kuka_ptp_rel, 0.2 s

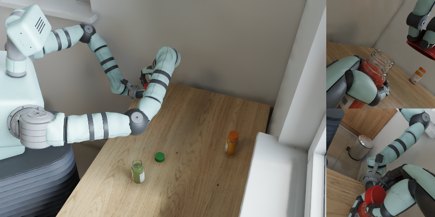R joints 92 33 -42 68 140 -114 -20, 580 -23 144, -1 -1 -100, -37 93 0, 32, tips 12 16 104, 18 60 105, 3 61 105. L joints 100 42 -115 94 112 51 44, 607 -43 48, 7 -99 -13, -100 -7 0, 0, tips 14 -34 101, 18 -47 103, 4 -38 101. Torso joints 117. Camera 190 -1030 997, 30 67 -67, 91 -41 0

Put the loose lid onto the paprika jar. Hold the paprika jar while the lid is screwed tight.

R: PTP_REL {A1 3.80, A2 -4.25, A3 -0.33, A4 -9.64, A5 0.40, A6 -2.04, A7 -3.47}
R: GRIP(16.5)
L: PTP_REL {A1 0.02, A2 0.01, A3 0.00, A4 0.04, A5 0.05, A6 0.01, A7 -0.06}
